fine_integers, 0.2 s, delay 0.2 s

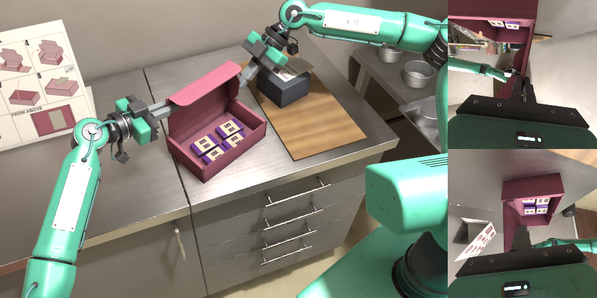R 647 -138 148, 8 71 -70, -98 -7 -18, 0. L 663 61 173, 6 -98 -18, 99 3 16, 5. Base. Camera 48 333 786, 54 -36 -76, -60 -80 -4
64724,-13794,14830,-18305,15919,5807,0,66302,6102,17309,13805,12480,-9653,510,0,0,0

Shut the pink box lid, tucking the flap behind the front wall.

61916,-14062,12294,-18011,13177,2263,39,62356,5687,15850,14996,9709,-6449,0,2,3,3
